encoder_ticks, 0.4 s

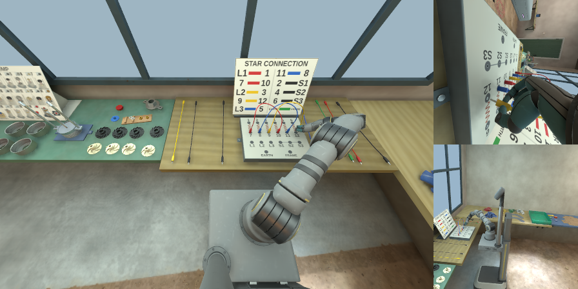R joints 41 60 -16 58 -118 -95 -6, 495 -272 73, 67 18 -72, -25 97 0, 2, tips 14 27 91, 16 46 92, 5 37 53. Torso joints 525. Base. Head 0 57. Camera 9 158 664, 54 0 -84, 0 -100 0
2515,2734,1861,2713,706,964,1980,2,14,27,91,16,46,92,5,37,53,525,0,0,2048,2047,2700

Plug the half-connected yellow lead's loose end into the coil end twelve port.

2511,2733,1862,2718,707,969,1979,0,16,42,83,19,32,84,5,37,53,525,0,0,2048,2046,2699
